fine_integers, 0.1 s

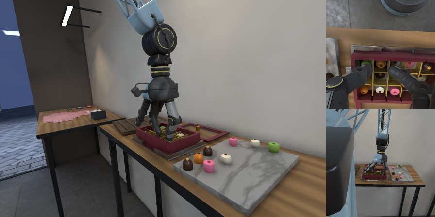R 559 -314 64, 0 1 -100, 11 99 1, 31, tips 0 -29 176, 30 119 162, 0 26 178, -30 120 161. Camera 221 -690 232, 66 73 -18, 73 -68 -6
55887,-31378,6361,-1775,-31349,-181,3141,0,-2864,17630,3034,11944,16172,0,2607,17842,-3034,11979,16133

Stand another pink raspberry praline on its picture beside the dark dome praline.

57329,-33261,7947,-1779,-31351,-185,3360,0,-3001,17627,3034,12436,15778,0,2724,17840,-3034,12496,15683
